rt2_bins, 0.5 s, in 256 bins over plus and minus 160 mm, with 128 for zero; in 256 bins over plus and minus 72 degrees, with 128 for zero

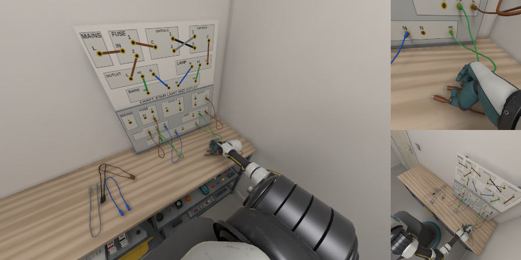R 449 -498 15, 33 42 -85, 79 -61 0, 11, tips 17 28 106, 17 66 108, 6 43 74, -10 40 66, -21 39 59. Base. Head -39 43. Camera 55 -58 750, 57 -45 -68, -62 -78 0

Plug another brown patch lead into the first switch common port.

0 128 128 116 128 128 130 236 128 132 128 129 124 128 128 128 128 128 128 128 128 128 128 128 128 128 128 128
